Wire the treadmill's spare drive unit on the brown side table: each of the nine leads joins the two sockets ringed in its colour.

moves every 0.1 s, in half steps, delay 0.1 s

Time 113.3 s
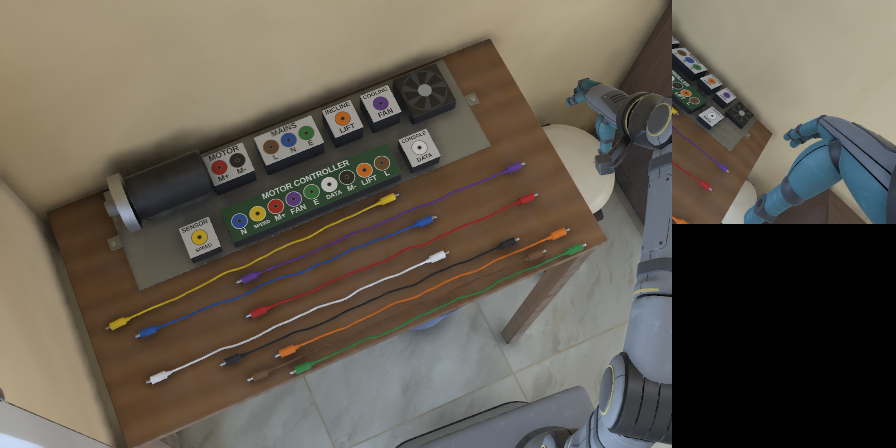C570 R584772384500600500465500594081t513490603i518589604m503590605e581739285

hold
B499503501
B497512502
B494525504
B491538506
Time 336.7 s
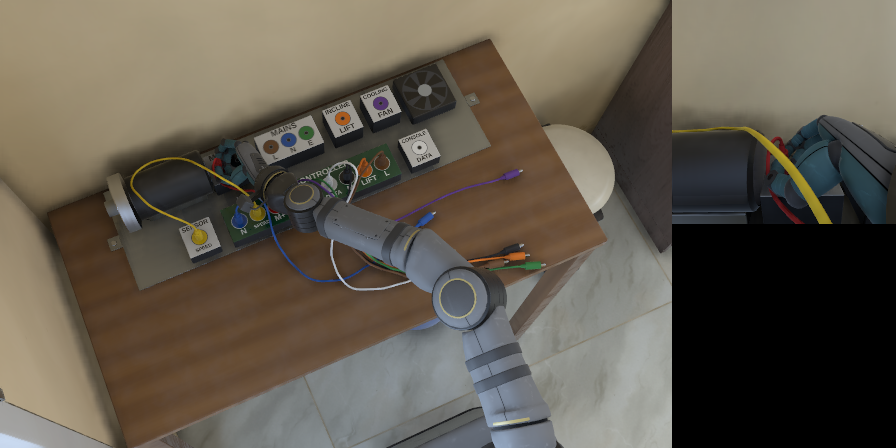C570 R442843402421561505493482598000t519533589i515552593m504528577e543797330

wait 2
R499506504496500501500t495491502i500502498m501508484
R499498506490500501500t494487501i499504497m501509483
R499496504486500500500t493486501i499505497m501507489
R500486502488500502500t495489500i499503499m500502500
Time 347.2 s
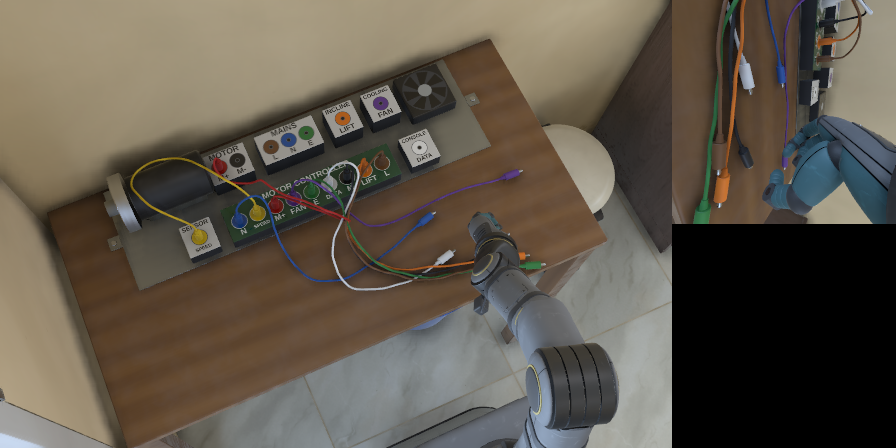C570 R565844371559576528443514581011t514523591i515555592m505537562e562741290

R511558508
R509560507
R505552503
R500540502
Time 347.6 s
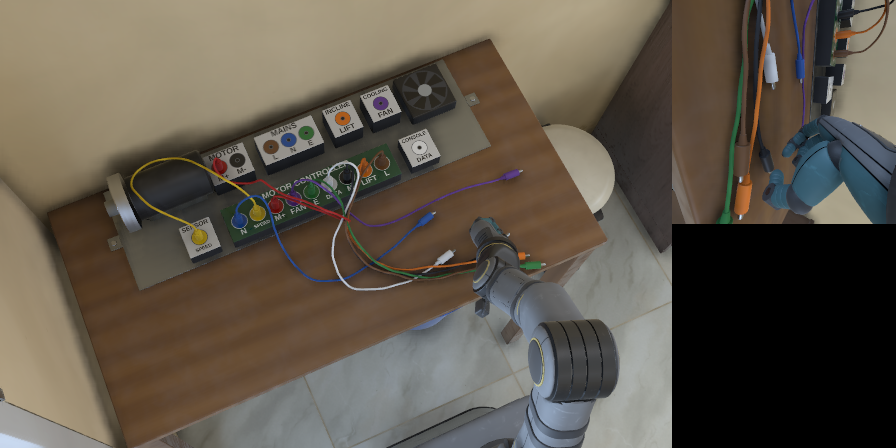C570 R567853372559576528443514581011t514523591i515556592m505537562e564745299

R500522500
hold
hold
Ri500501500
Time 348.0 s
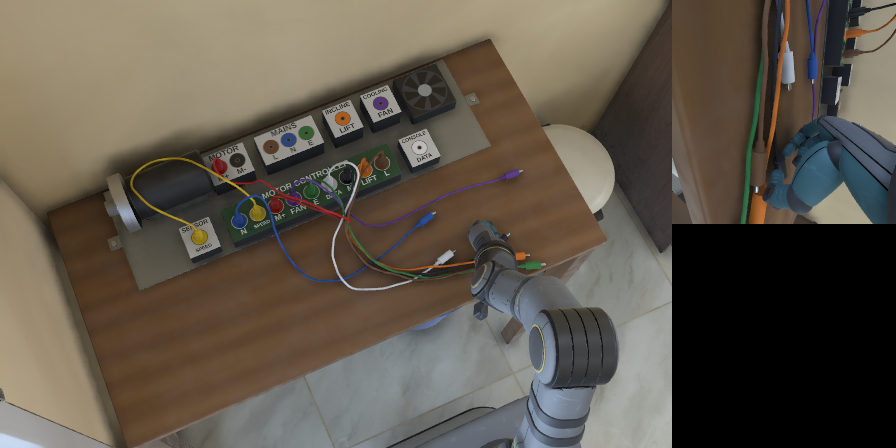C570 R567856372558576528443514581011t514523591i515555591m505537562e565747301

hold
Rt501502499i500499500
Rt501505499i501495500
Rt501505500
R502502500i500495500
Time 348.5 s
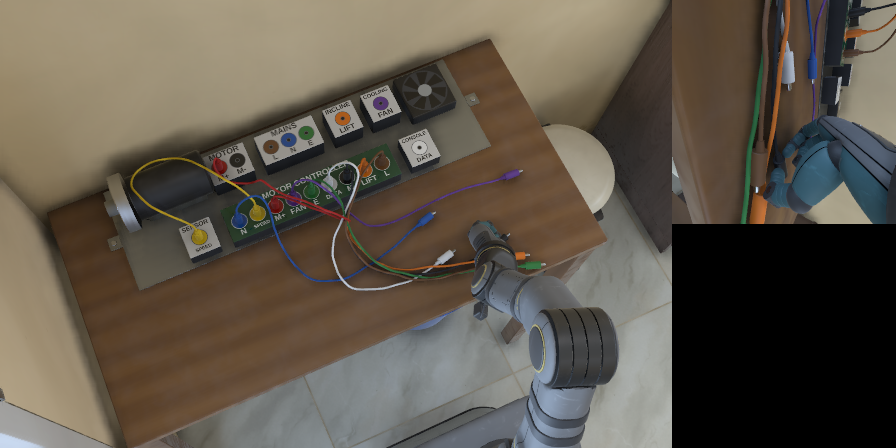C570 R567856372558576528443514581006t514526590i515552591m505537562e565747301

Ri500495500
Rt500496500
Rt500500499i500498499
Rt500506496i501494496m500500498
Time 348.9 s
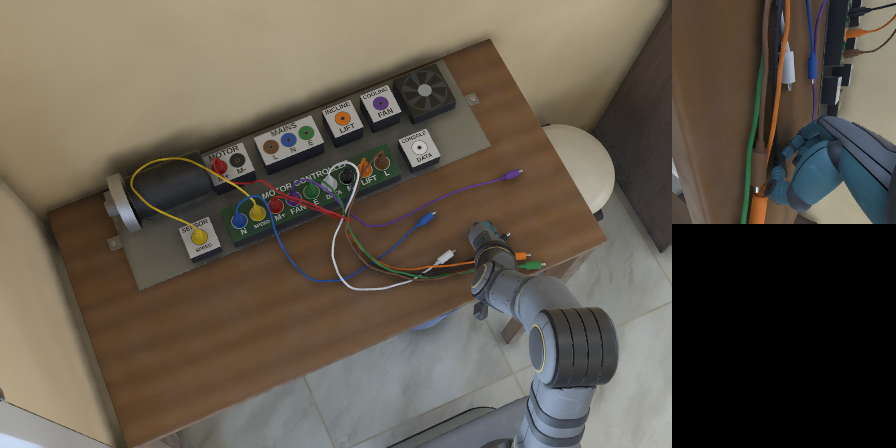C570 R567856372558576529443514581005t515526591i515549591m505537562e565747301

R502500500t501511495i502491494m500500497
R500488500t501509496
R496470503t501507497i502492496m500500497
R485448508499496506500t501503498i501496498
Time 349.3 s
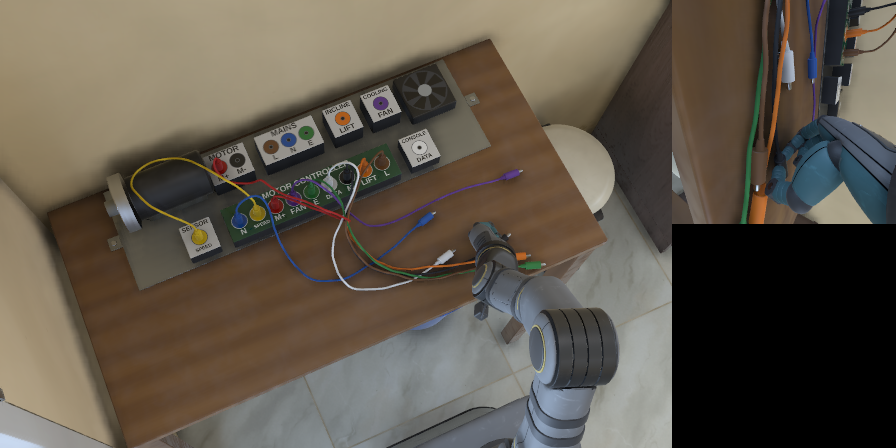C570 R567853372558576528443514581003t515527590i516549591m505537558e564746300

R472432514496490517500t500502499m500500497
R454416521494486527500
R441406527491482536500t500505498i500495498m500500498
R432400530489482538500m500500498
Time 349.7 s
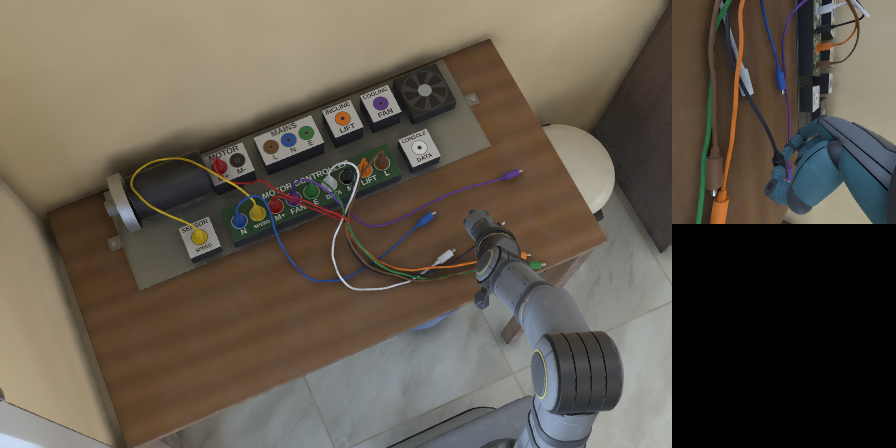C570 R560842375546584530436508576003t515527590i516548591m505537556e564742290

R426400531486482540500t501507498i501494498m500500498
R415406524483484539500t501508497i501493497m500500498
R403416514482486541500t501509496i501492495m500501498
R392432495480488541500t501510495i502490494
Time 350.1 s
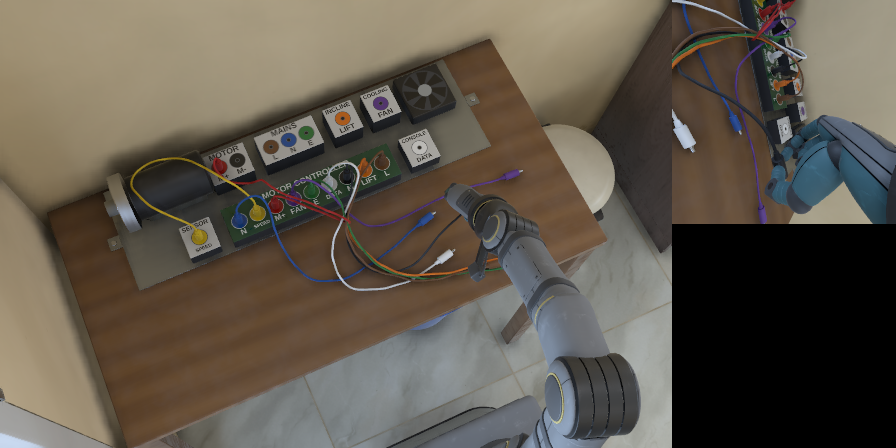C570 R546827379524594525428500570003t515527590i515548591m505537554e567740286

R386448480478492542500t501511495i502489494
R382464466477498540500t501512494
R379474459475502540500t502513494i501488493
R380478455475506538500
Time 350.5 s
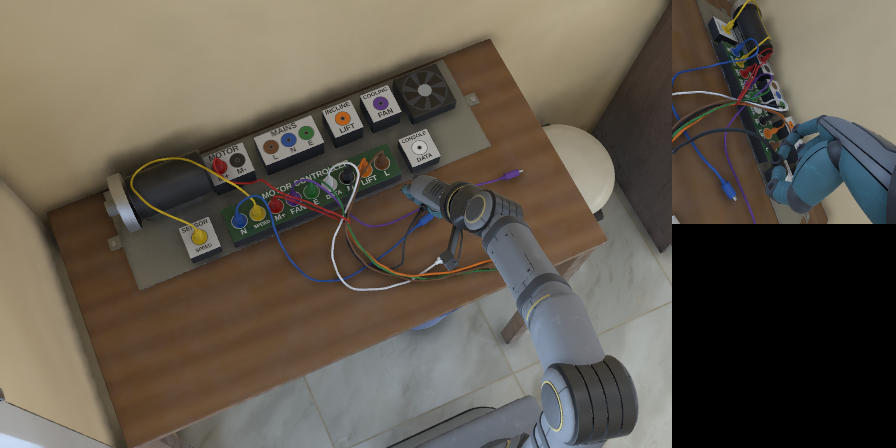C570 R526820374501599513428492569003t514528590i519548592m505538553e565740285

R380480453475510538500
R382480452475516536500
R382482452475520536500
R380482455477522534500
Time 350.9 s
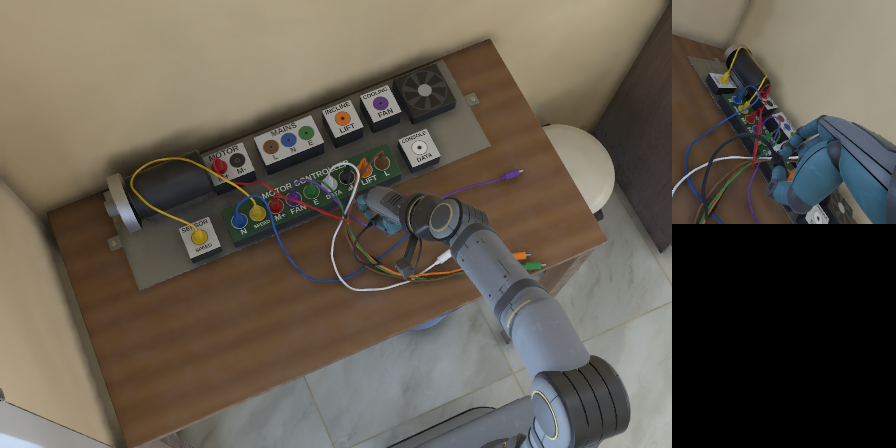C570 R505816365481598499435488575003t514527591i516548592m505538553e562739284

R379484459478524531500
R378484481480526531500
R382486511482530531500
R394490550482532531500
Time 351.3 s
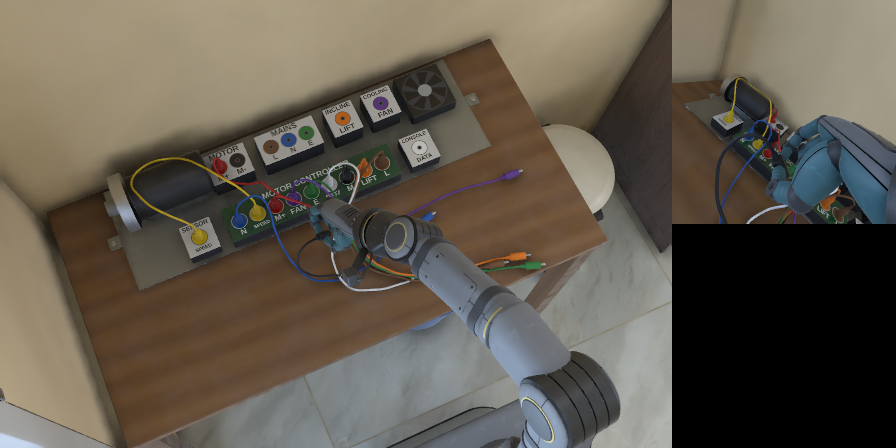C570 R485814360463593492449487585003t514527591i516548592m505538553e559740287

R408496580484532531500
R424502602486534528500
R434504615488534528500
R438506618488536528500
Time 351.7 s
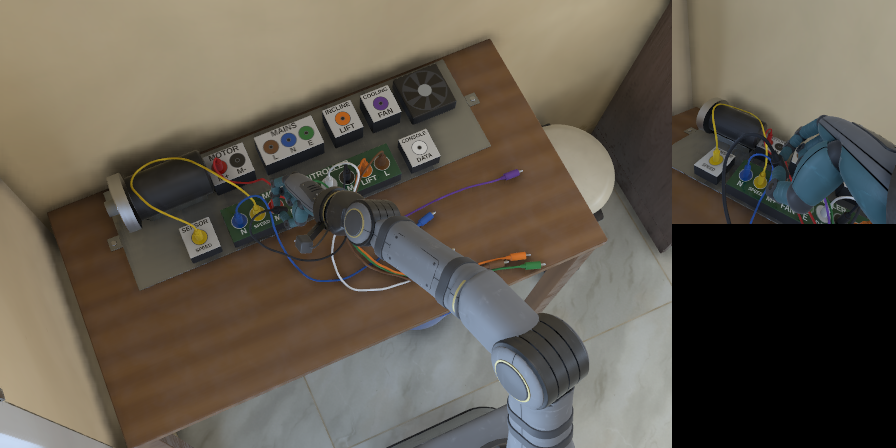C570 R470813374447584492468489594003t514527591i516548592m505538553e552747300

R440506620490536528500
R440508620490538528500
R442514617492538527500
R446536605494538527500
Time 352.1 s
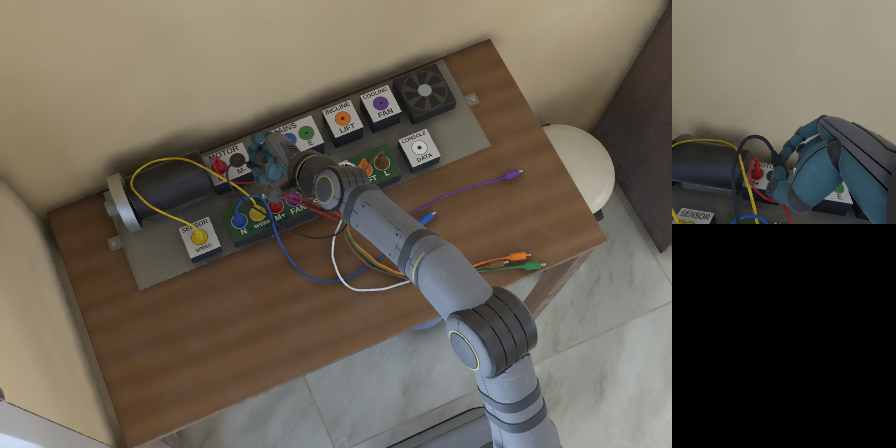C570 R457815396432573500493493600003t514527591i516548592m505538553e539758309

R454562585496538527500
R468582559497536525500
R482590533497532523500t504513494
R496584515498522516500
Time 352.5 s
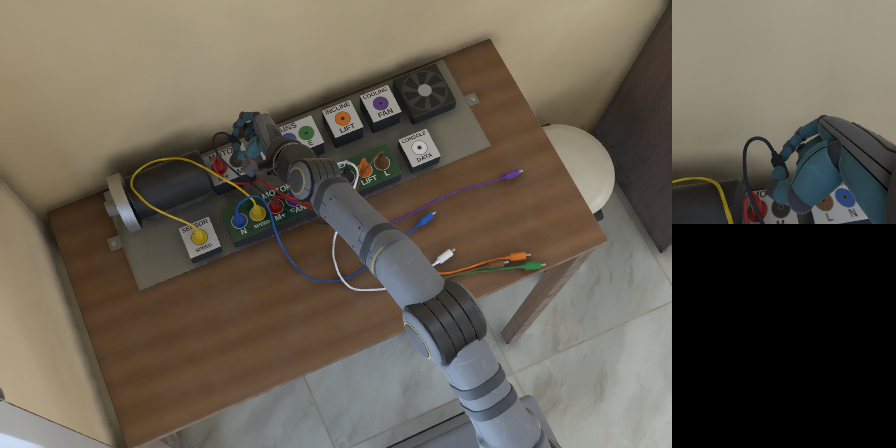C570 R451827406424563512512496599003t515527591i516548592m505538553e529771315

R503572506t503511495i501490494
R504548501t502507497i500493496
R502526500t501506497i500494496
Ri501494497
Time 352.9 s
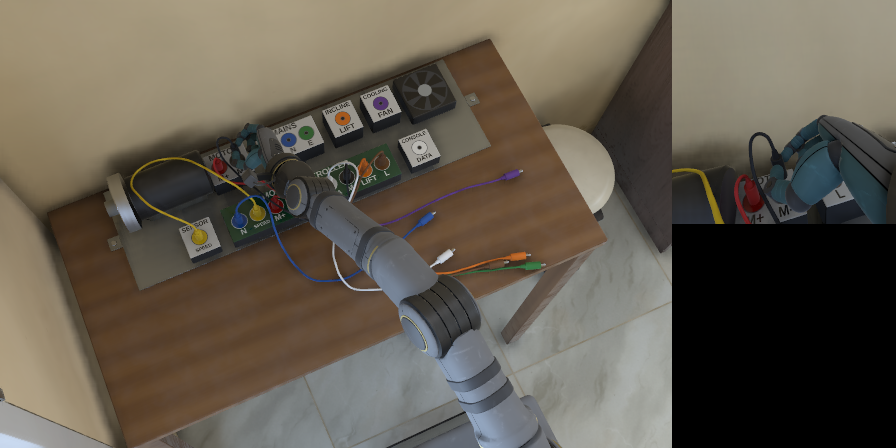C570 R451835406422562514516497599003t516527591i515548592m505538553e530776318

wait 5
R502498500
hold
hold
R498508502
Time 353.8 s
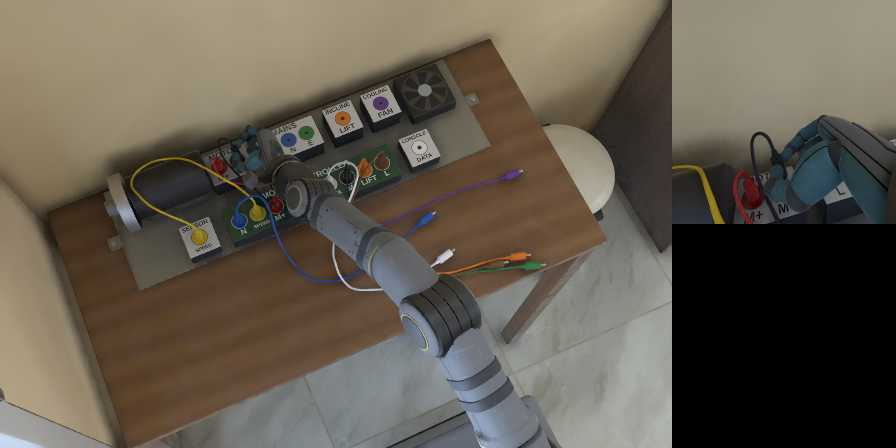C570 R451835406423562514516497599003t516527591i515548592m505538553e530776318

R493518505498500500500
R493524505
R496520503
R500516500
